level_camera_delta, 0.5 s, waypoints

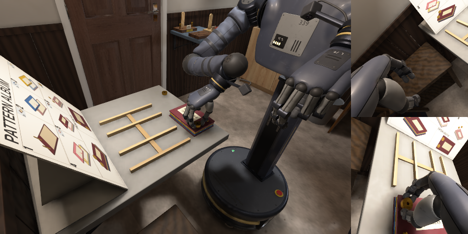R 93 408 493, 1 100 -1, -97 0 -25, 18, tips 14 30 124, 24 63 125, 6 63 125, -10 43 56, -22 42 50. L 234 216 291, 0 100 0, 86 0 51, 34, tips 15 -23 125, 24 -71 126, 6 -71 126, -10 -40 66, -21 -39 60. Base. Camera 451, 2 61 79, 100 -4 0

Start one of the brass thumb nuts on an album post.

R500501500501559500485t503514496i498492497m500494498r500500500l500500500 L500500500500500500501t500500500i500500500m500500500r500500500l500500500 B500500500
